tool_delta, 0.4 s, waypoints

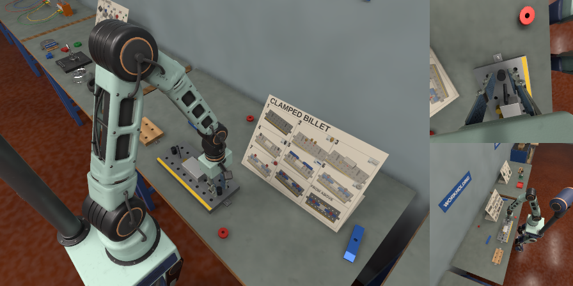R -44 811 548, 0 100 0, -74 0 -67, 36. Base. Camera 869, -5 73 69, 100 7 0

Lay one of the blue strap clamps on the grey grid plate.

R501500484500499499499 B500500500
